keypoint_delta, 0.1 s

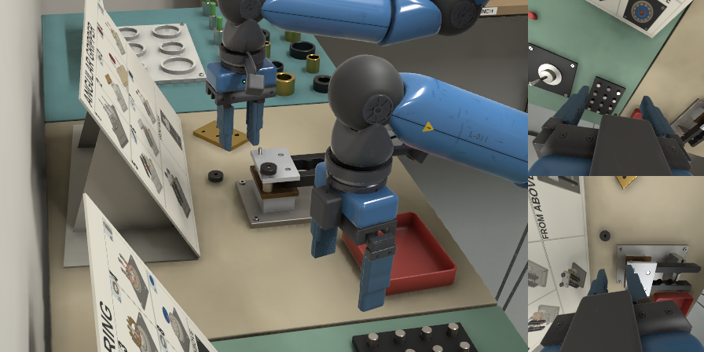R -14 662 1186, -1 100 0, 92 1 40, 35. L 115 608 788, 0 100 0, -45 0 89, 94. Base. Camera 770, 2 52 85, 100 -4 0

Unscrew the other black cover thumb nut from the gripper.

R516493479499500525508499477 L500500500 B500500500
